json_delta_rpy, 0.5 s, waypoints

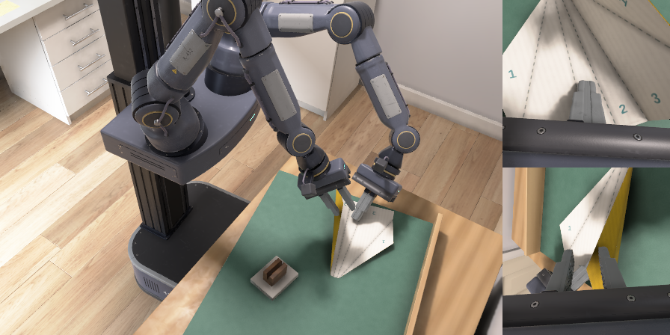R 536 -147 121, 58 9 -81, -74 -36 -57, 30. L 562 -80 31, -16 -66 -73, -97 24 0, 0. Base. Camera 687 -889 1039, -32 60 -74, 87 49 1

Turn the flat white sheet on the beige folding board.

{"right": {"position": {"x": -69.9, "y": -8.6, "z": -35.8}}, "left": {"position": {"x": -0.5, "y": 0.4, "z": -6.6}, "rotation": {"roll": 0.6, "pitch": -0.1, "yaw": 0.1}}, "base": {"forward": 0.1, "left": 0.0, "turn_left": 0.0}}
